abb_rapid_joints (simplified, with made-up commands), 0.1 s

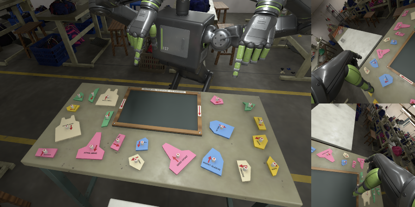R joints 121 7 -76 91 -96 103 -98, 421 61 321, 0 0 -100, 100 0 0, 72, tips 15 -12 123, 16 105 124, 6 43 75, -10 40 66, -21 39 60. L joints 19 112 23 117 110 -84 33, 340 356 323, 0 0 -100, -100 0 0, 72, tips 15 12 123, 16 -105 124, 6 -44 74, -10 -40 66, -22 -39 60. Torso joints 304. Base. Camera 869 390 608, -60 -40 -69, -53 85 -3
T_ROB_R: MoveAbsJ [120.9,7.1,-75.8,90.7,-96.0,103.4,-97.7], v10, fine, tool0;
T_ROB_R: g_MoveTo 71.8;
T_ROB_R: Set_thumb [15.1,-12.3,123.0];
T_ROB_R: Set_index [15.5,105.5,123.8];
T_ROB_R: Set_middle [5.8,43.5,74.7];
T_ROB_R: Set_ring [-10.2,39.9,66.3];
T_ROB_R: Set_little [-21.1,39.0,59.9];
T_ROB_L: MoveAbsJ [18.7,111.8,23.0,116.6,110.0,-83.8,33.3], v10, fine, tool0;
T_ROB_L: g_MoveTo 72.0;
T_ROB_L: Set_thumb [15.1,12.3,123.0];
T_ROB_L: Set_index [15.5,-105.5,123.8];
T_ROB_L: Set_middle [6.1,-43.9,74.2];
T_ROB_L: Set_ring [-9.7,-39.8,66.4];
T_ROB_L: Set_little [-21.5,-39.1,60.1];
Set_torso [304.2];
Set_base [0.0,0.0,0.0];

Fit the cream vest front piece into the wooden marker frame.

T_ROB_R: MoveAbsJ [120.8,7.3,-75.7,91.0,-96.0,103.4,-97.7], v150, fine, tool0;
T_ROB_R: Set_thumb [14.9,-12.0,123.1];
T_ROB_R: Set_index [15.7,105.6,124.2];
T_ROB_R: Set_middle [5.8,43.5,74.6];
T_ROB_R: Set_ring [-10.3,40.2,66.1];
T_ROB_R: Set_little [-21.4,39.1,60.1];
T_ROB_L: MoveAbsJ [18.5,112.1,23.2,116.7,110.1,-83.6,33.5], v150, fine, tool0;
T_ROB_L: Set_thumb [15.0,12.0,123.1];
T_ROB_L: Set_index [15.7,-105.6,124.2];
T_ROB_L: Set_middle [6.1,-43.9,74.1];
T_ROB_L: Set_ring [-9.8,-39.8,66.2];
T_ROB_L: Set_little [-21.4,-39.1,60.1];
Set_base [-4.4,27.6,-0.8];
